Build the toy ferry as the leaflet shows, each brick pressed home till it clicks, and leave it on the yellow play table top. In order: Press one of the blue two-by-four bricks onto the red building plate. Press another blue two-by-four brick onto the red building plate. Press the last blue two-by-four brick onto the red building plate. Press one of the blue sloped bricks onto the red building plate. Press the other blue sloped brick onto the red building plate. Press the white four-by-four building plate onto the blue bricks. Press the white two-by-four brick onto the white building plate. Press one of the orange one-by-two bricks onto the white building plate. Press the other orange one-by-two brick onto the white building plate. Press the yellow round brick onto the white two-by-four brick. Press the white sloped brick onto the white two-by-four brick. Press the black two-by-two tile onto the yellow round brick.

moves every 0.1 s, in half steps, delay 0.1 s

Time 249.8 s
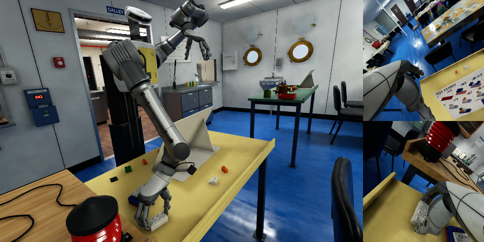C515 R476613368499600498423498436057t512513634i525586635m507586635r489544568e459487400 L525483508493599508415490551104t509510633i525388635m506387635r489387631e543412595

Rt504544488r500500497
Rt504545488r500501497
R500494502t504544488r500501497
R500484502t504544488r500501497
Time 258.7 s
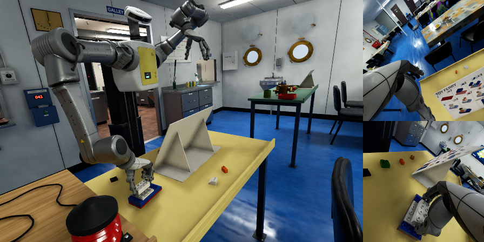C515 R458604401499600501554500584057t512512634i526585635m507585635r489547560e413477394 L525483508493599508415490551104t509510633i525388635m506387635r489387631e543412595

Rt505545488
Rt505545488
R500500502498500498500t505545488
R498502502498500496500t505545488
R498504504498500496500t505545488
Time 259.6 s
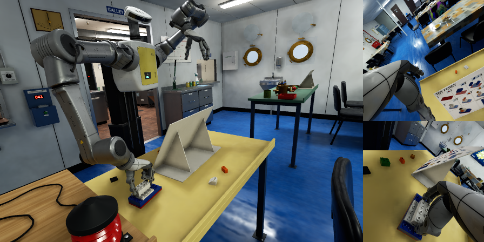C515 R458605401501600500554499584057t512511634i525585635m506585635r489547560e412477395 L525483508493599508415490551104t509510633i525388635m506387635r489387631e543412595

R500506502t505545488
R498508504t505545488
R498510504t505545488
R500512504t505545488
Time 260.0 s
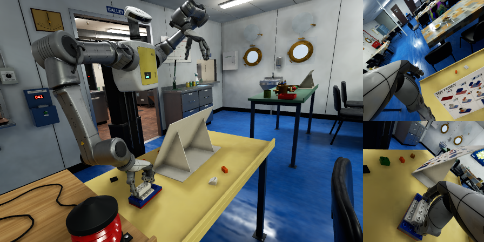C515 R458606401502600500554499584057t512511634i525585635m506585635r489547560e413478395 L525483508493599508415490551104t509510633i525388635m506387635r489387631e543412595

Rt505545488
R498512502t505546488
Rt504546488m500478494
R498510504t504545488
R498506504t504545488
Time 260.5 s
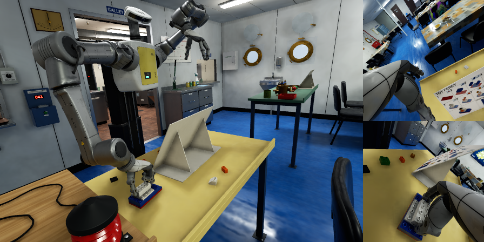C515 R458606401502600500554499584057t512511634i525584635m506585635r489547560e413479395 L525483508493599508415490551104t509510633i525388635m506387635r489387631e543412595

Rt504546488
R498506504t504546488
Rt504545488
Rt504545488
Rt504545488
R498504504t504545488
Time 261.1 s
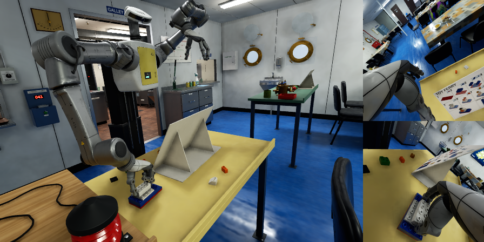C515 R458606401502600500554499584057t512511634i525584635m507585635r489547560e413479395 L525483508493599508415490551104t509510633i525388635m506387635r489387631e543412595

R500500504498500500500t504545488
R500498504t502524497i499489499m500489498
Rt500500499i500499500m500499500
Rt500499500i500501500m500501500
hold
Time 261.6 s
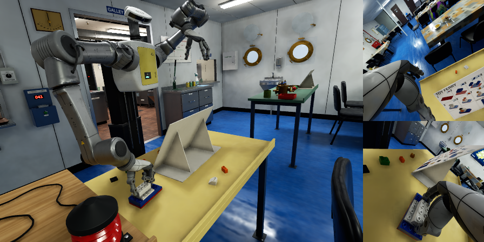C515 R459606401502600499554500584058t512510634i525585636m507585635r489547560e412478395 L525483508493599508415490551104t509510633i525388635m506387635r489387631e543412595

Rt500501500i500501500m500501500
R498498502t500501500i500501500m500501500
Rt500497500i500505500m500505500
Rt499495500i500508500m500509500r500498505
Rt499494500i500510500m500511500
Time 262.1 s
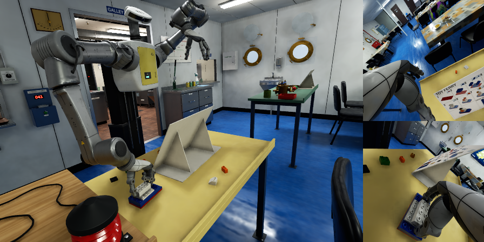C515 R458606401502600499554500584066t511507634i525589636m507589635r489547560e412478395 L525483508493599508415490551104t509510633i525388635m506387635r489387631e543412595

Rt499496500r500499506
Rt500499500i500504500m500503500r500499506
Rt500501500r500499505
R500490502r500499504
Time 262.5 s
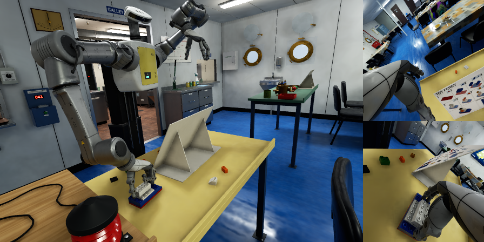C515 R458606401502600499554500584079t511502634i526598636m507598635r489545568e412478395 L525483508493599508415490551104t509510633i525388635m506387635r489387631e543412595

R500478502r500499502
R498468502
R498466504
R494474495
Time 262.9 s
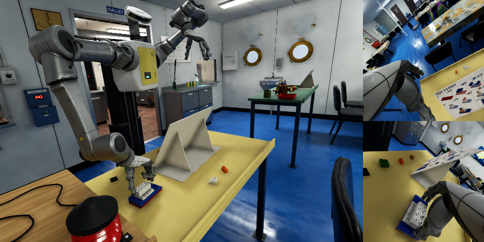C515 R458601401502600499554500584078t511503634i526598636m507598635r489543571e411475395 L525483508493599508415490551104t509510633i525388635m506387635r489387631e543412595

R488486483
R479496471
R474498463500500502500
R476498463
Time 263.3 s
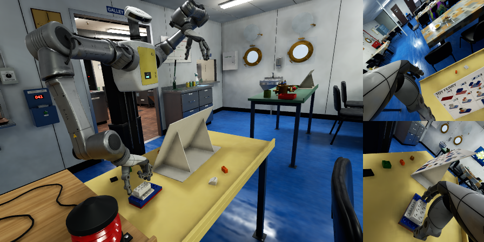C515 R455599396502600499554500584078t511503634i526598636m507598635r489543571e410472395 L525483508493599508415490551104t509510633i525388635m506387635r489387631e543412595

R479498471500500502500
R486502482
R493508493
R498514502
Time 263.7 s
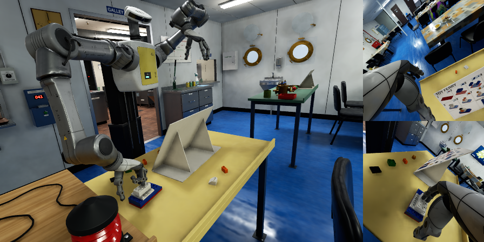C515 R452599390500600499554501584078t511503634i526598636m507598635r489543571e409473395 L525483508493599508415490551104t509510633i525388635m506387635r489387631e543412595

R500520502
R500522502
R498526502
R498526500i500502500
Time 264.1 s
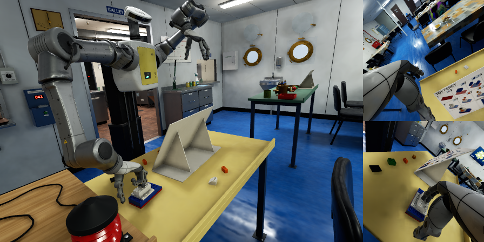C515 R452602391501600500554499584077t511503634i525596635m507597635r489543571e410476395 L525483509493599507415490551104t509510633i525388635m506387635r489387631e543412595

Rm500501501
R500516502i500503500
R500508502
R500498502
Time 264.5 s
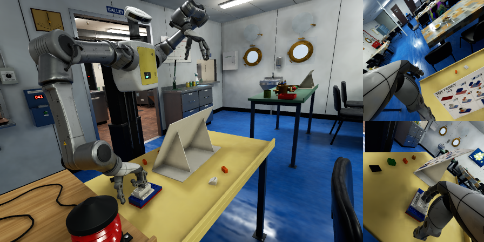C515 R452602391502600502554497584077t511503634i526596635m507597634r489543571e411478395 L525483508493599508415490551104t509510633i525388635m506387635r489387631e543412595

R500490504493500505500i500504500m500502501
R500482504m499501501
R498474504i500502500
R498472504i500499500m500499500
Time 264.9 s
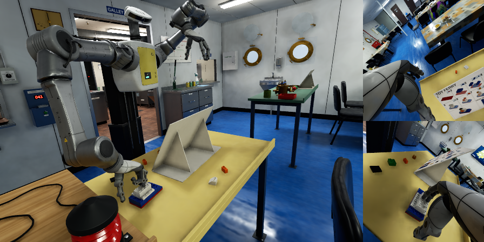C515 R452600390500600499554501584080t511503634i526600635m507599636r489543571e410475395 L526483508493599508415490551104t509510633i525388635m506387635r489387631e543412595

R498474504i500498500
R498478502
R500486500
hold
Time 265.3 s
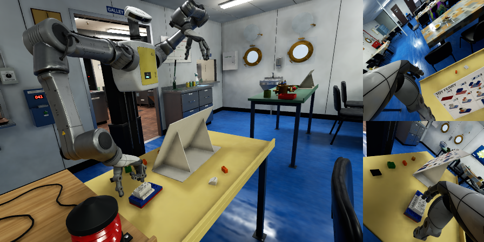C515 R451595391500600499554501584079t511504634i526599635m507599636r489543571e408470395 L525483508493599508415490551104t509510633i525388635m506387635r489387631e543412595

hold
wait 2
Rm500499500
Rt499497501i497504501m499486497
Rt499492501i494509501m498462480
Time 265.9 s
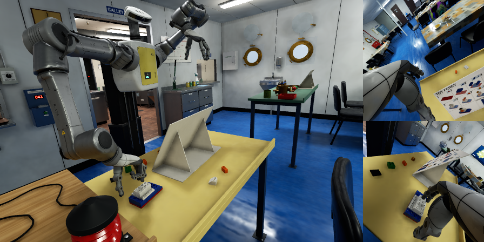C515 R452595390500600499554501584079t511504634i526599635m507598636r489543571e408470395 L525483508493599508415490551104t509510633i525388635m506387635r489387631e543412595

Rt498489500i493510500m499455460
Rt498490498i493508498m501466451
hold
Rm501496484
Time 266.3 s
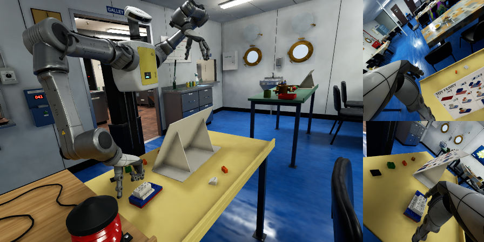C515 R452595390500600499554501584071t509493634i518610635m506551597r489543571e408470395 L525483508493599508415490551104t509510633i525388635m506387635r489387631e543412595

Rt500499500
Ri500504499m500500498
R497496508500498500500t501507501i500499500
R496492518500496500500t502511501i500495500
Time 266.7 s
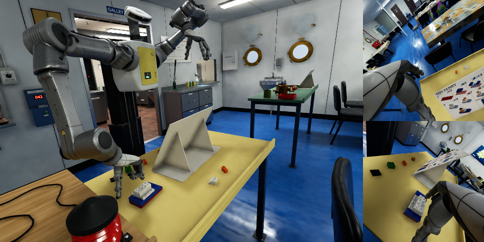C515 R452595390500600499554501584072t509490633i516609635m507547581r489543571e408470395 L525483508493599508415490551104t509510633i525388635m506387635r489387631e543412595

R492492535500490500500t502512500i500491500
R488494555500484500500t502510500i500494499
R483496575500478500500t502510500
R480496590502472500500t502510500i500496499
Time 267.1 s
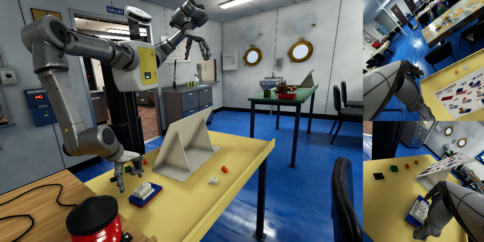C515 R450594397500600499548501588054t511503634i516599636m506547580r489543571e407467396 L525483508493599508415490551104t509510633i525388635m506387635r489387631e543412595

R479498598502464500500t502511500i500493500e508494499
R481498600502460500500t502510500i500490500e521500496
R484500603504458500500t501504500i500489500e525510495
R486502603504456502500t500502500i500495500e527516493
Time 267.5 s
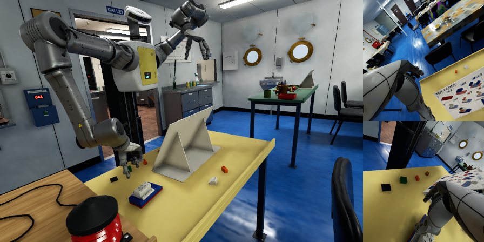C515 R446594417500600499524501597037t513516634i516591636m506547580r489543571e408465396 L525483508493599508415490551104t509510633i525388635m506387635r489387631e543412595

R488504603504456502500t500501500i500496500
R492506602504456502500i500497500
R496508602504456502500
R500510605504456502500t500503500i500495500
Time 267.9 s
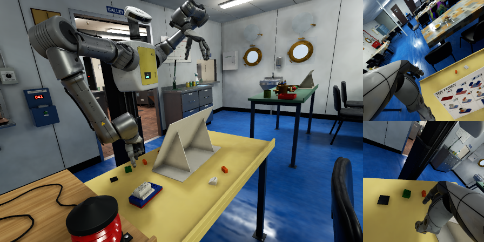C515 R444595439500600501492499600032t513518634i516584636m506547580r489543571e415470394 L525483508493599508415490551104t509510633i525388635m506387635r489387631e543412595

R502512605504460500500t501514498i502484497m500500497r500500497
R503514601502464500500t500501500i500500499m501500500r499500500
R502516587502470502500i499504500m500500501r500500501e597556511
R502518571502478502500t499493501e583552515
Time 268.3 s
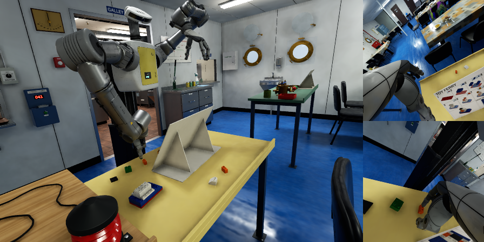C515 R444597458500600502466498594019t514525633i517574634m507547578r489543570e434480394 L525483508493599508415490551104t509510633i525388635m506387635r489387631e543412595

R500518552502484502500e565542515
R500518532502490500500
R500516516
R499510506500498500500
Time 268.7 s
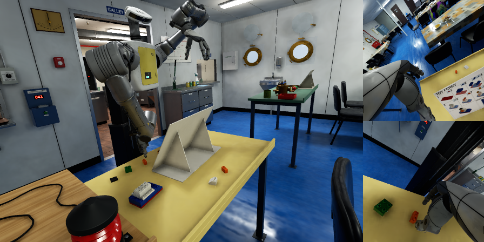C515 R445602472499600503451497587029t513519634i516582635m507547580r489543572e448489397 L525483508493599508415490551104t509510633i525388635m506387635r489387631e543412595

hold
hold
hold
hold
hold
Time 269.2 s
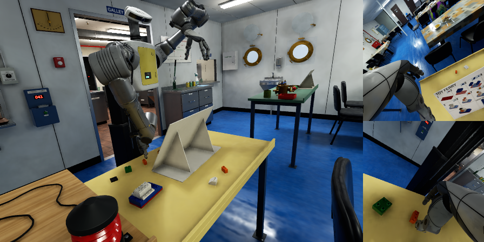C515 R445603473499600503450497587029t513519634i516582635m507547580r489543572e449490397 L525483508493599508415490551104t509510633i525388635m506387635r489387631e543412595

hold
R498506500
R498516500498498502500
R498526500
R500532502
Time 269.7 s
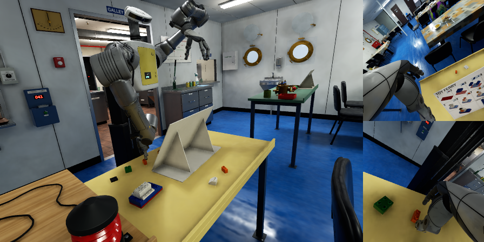C515 R445606472498600502449497586029t513519634i516582635m507547580r489543572e450492398 L525483508493599508415490551104t509510633i525388635m506387635r489387631e543412595

R500528502
R498522502
R498514504
R500508502500500498500
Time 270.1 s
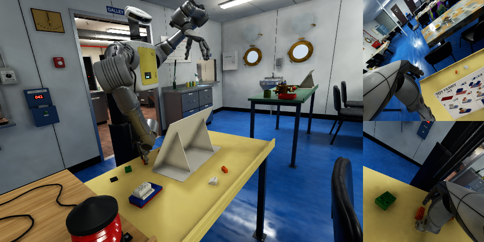C515 R445612472498600502449497586029t513519634i516582635m507547580r489543572e450497399 L525483508493599508415490551104t509510633i525388635m506387635r489387631e543412595

hold
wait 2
Rt501504500i500497500
Rt501506500i500495500
hold
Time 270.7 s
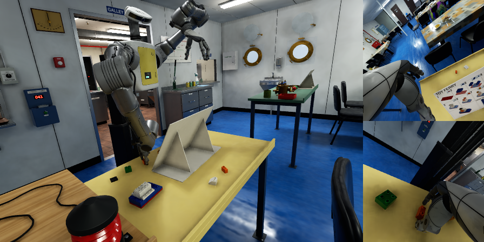C515 R445613472498600503449497586028t514520634i516582635m507547580r489543572e450498399 L525483508493599508415490551104t509510633i525388635m506387635r489387631e543412595

Rt501504500i500496500
Rt501504500i500495500
hold
Rt501504500i500495500
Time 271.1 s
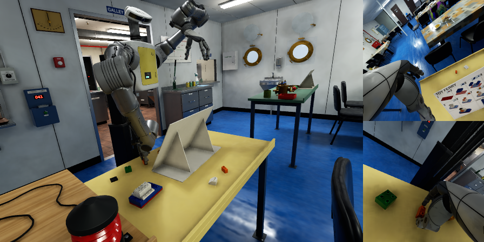C515 R445613472498600503449497586019t515526634i516576635m507547580r489543572e450498399 L525483508493599508415490551104t509510633i525388635m506387635r489387631e543412595

Rt501504500i500495500
Rt500499500i500499500
Rt501512497i502488497m500500498r500500498
Rt502525492i503475491m500500496r500500497
Rt504535486i505467486r500500497
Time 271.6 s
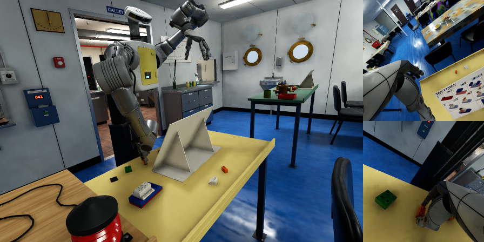C515 R445613472498600503449497586015t515528634i517573635m507547580r489543571e450498399 L525483508493599508415490551104t509510633i525388635m506387635r489387631e543412595

Rt503533487m500500497r500500497
Rt504534487i506467487m500500497r500500497
Rt503533487i503467486m500500497r500500497
Rt504533487i504467486m500500497r500500497
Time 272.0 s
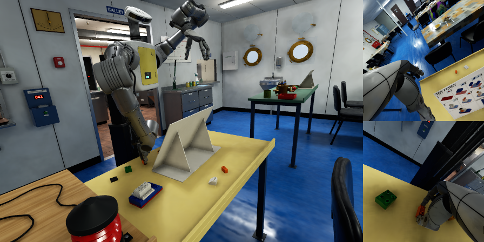C515 R445613472498600503449497586012t515531634i518572635m507547575r489543567e450498399 L525483508493599508415490551104t509510633i525388635m506387635r489387631e543412595

Rt504533487m500500497r500501497
R498492502t504533487m500500497r500501497
R498480502t504534487m500500497r500501497
R498462498500502500500t504534487m500500497
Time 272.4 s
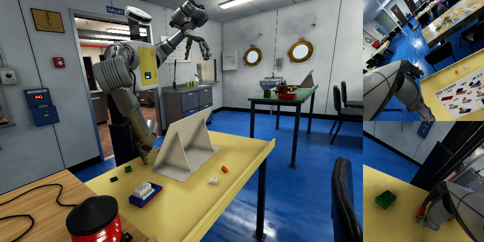C515 R445612472498600503449497586013t515530634i516571635m507547571r489544563e450497399 L525483508493599508415490551104t509510633i525388635m506387635r489387631e543412595

R499444490500508500500t504534487m500501498r500501498
R497440470500516500500t504534486m500501498
R496446443500528500500t504534486m500501499r500502499
R495460421500536500500t503534486
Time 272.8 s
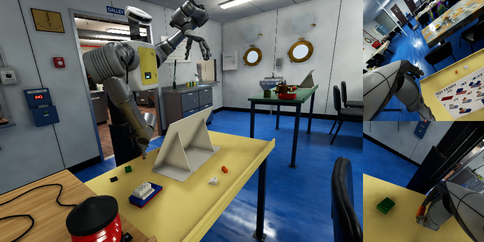C515 R445602469499600503455497589013t515530634i516571635m507548568r489545561e443487396 L526483508493599508415490551104t509510633i525388635m506387635r489387631e543412595

R492472409500542500500t503533487
R495480403500546500500t503533487
R497484405498546500500t503533487
R501488405498548498500t503533487
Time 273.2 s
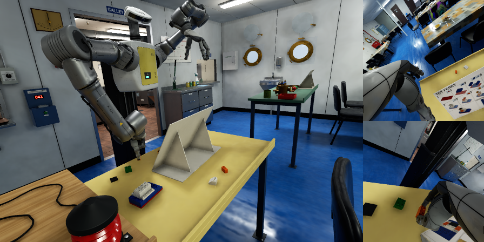C515 R444595450499600504483496598013t515530634i516571635m507548568r489547560e419475394 L525483508493599508415490551104t509510633i525388635m506387635r489387631e543412595

R504488408498548498500t503533487
R509490406498548498500t503533487
R515492405498548498500t503533487
R521496406498544500500t503533487
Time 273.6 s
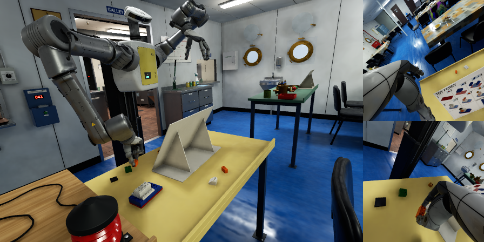C515 R445593430500600504518496598013t515530634i516571635m507548568r489547560e407467396 L525483508493599508415490551104t509510633i525388635m506387635r489387631e543412595

R526500410498540500500t503533487
R525506422498534498500t503533487
R521510438496526498500t503533487
R515516455496518500500t503533487
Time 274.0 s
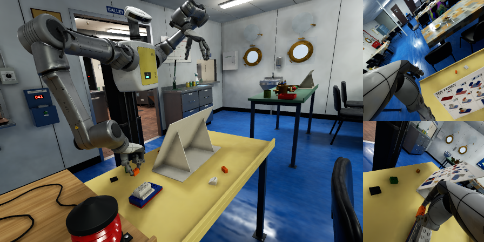C515 R450593411501600504546496589013t515530634i516571635m507548568r489547560e405467396 L525483508493599508415490551104t509510633i525388635m506387635r489387631e543412595

R509518477498510500500t503533487
R503514490498506500500t503533487
R500508498t503533487
R498504502t502533487
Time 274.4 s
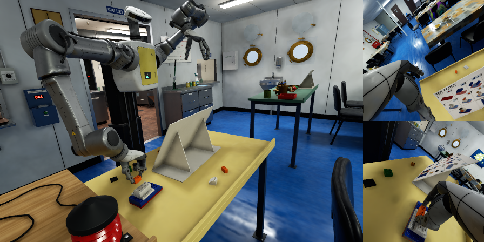C515 R453597404501600503554497584013t515530634i516571635m507548568r489547560e406471396 L525483508493599508415490551104t509510633i525388635m506387635r489387631e543412595

Rt502533487
Rt502533487
Rt502533487
Rt502533487
Rt502533487
Rt502533487
Rt502533487
Rt502533487
Rt502533487
Rt502533487
Rt502533487
R498502500498498500500t502533487e514500498
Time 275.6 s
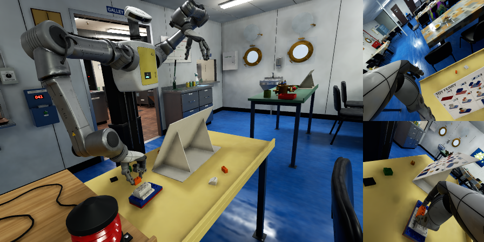C515 R453597404501600503554497584013t515530634i516571635m507548568r489547560e406471396 L525483508493599508415490551104t509510633i525388635m506387635r489387631e543412595

R498508500498496500500t502533487e512506497
R502512502t502533487
R500518502t502533487
R502518500t502533487
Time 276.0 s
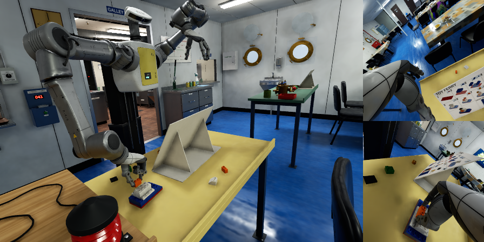C515 R453600404501600502553498585013t515530634i516571635m507548568r489547560e407472395 L525483508493599508415490551104t509510633i525388635m506387635r489387631e543412596

R500514500t502533487
R500510502t501533487
R500506504t501533487
R502502504t501533487
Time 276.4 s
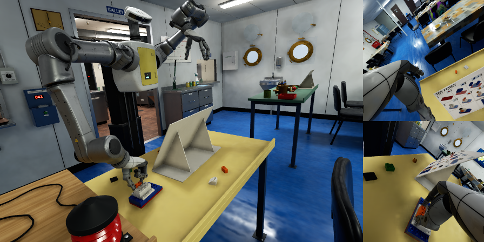C515 R453603404501600502553498585013t515530634i516571635m507548568r489547560e409476395 L525483508493599508415490551104t509510633i525388635m506387635r489387631e543412596

R502502504t501533487
Rt501533487
R500502504t501533487
R498506502t501533487
